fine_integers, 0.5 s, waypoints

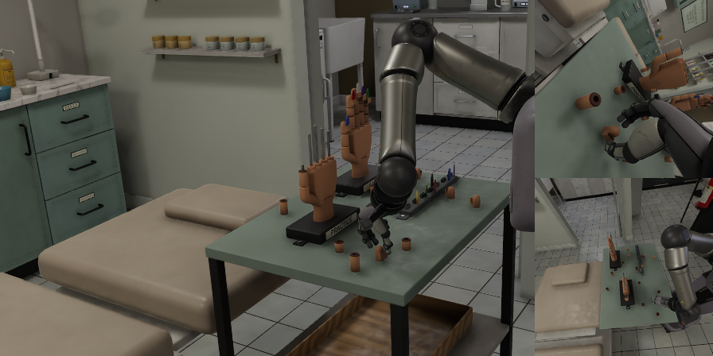R 368 -62 891, -16 -19 -97, 76 -65 0, 34, tips 13 17 104, 20 63 105, 6 63 105, -9 34 55. Base. Camera 93 1188 1468, 35 -88 -31, -94 -34 -8
36793,-6210,89131,27432,12579,-3440,3382,1275,1673,10423,1993,6334,10526,558,6296,10505,-854,3357,5516,0,0,0

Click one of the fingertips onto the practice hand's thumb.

36741,-6103,88102,27547,12388,-3460,3504,1229,1586,10469,1998,6261,10521,560,6301,10557,-857,3392,5440,-10,3,0
